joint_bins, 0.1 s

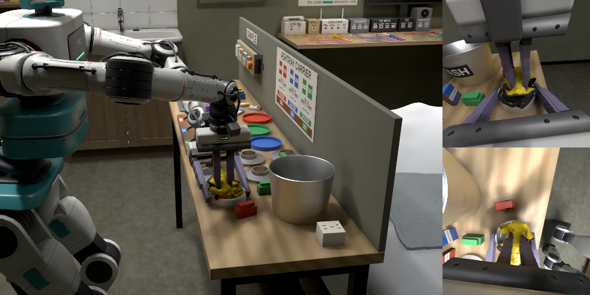R joints 94 33 -110 88 94 -72 -42, 509 -172 31, 1 1 -100, -100 -9 -1, 17. L joints 77 13 -111 78 -52 6 -49, 518 -167 19, 23 -83 -50, -96 -27 0, 95. Torso joints 317. Base. Camera 434 -1337 606, 5 93 -36, 100 -6 0

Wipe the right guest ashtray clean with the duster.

126 124 130 118 130 127 121 18 128 128 128 128 128 128 128 170 128 128 128 128
